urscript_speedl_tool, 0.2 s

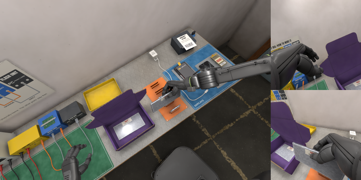R 74 643 245, -49 72 -48, -62 10 78, 2, tips 14 31 104, 18 47 106, 4 45 105, -11 42 102, -23 42 91. L -244 537 -1, 12 78 61, 46 50 -73, 27, tips 13 -20 105, 18 -59 106, 3 -59 105, -10 -60 102, -23 -62 92. Base. Camera 808, -10 91 40, 99 11 0

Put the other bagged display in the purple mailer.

speedl(in_tool([0.160, 0.040, 0.159, 0.19, 0.07, 0.10]), a=5) # right
rq_move(255) # right
set_thumb([0.000, 0.000, 0.000]) # right
set_index([0.000, 0.000, 0.000]) # right
set_middle([0.000, 0.000, 0.000]) # right
set_ring([0.000, 0.000, 0.000]) # right
set_little([0.000, 0.000, 0.000]) # right
speedl(in_tool([-0.003, -0.001, 0.002, 0.00, 0.00, 0.00]), a=5) # left
rq_move(169) # left
set_thumb([0.000, 0.000, 0.000]) # left
set_index([0.000, 0.000, 0.000]) # left
set_middle([0.000, 0.000, 0.000]) # left
set_ring([0.000, 0.000, 0.000]) # left
set_little([0.000, 0.000, 0.000]) # left
set_base([0.000, 0.000, 0.00])
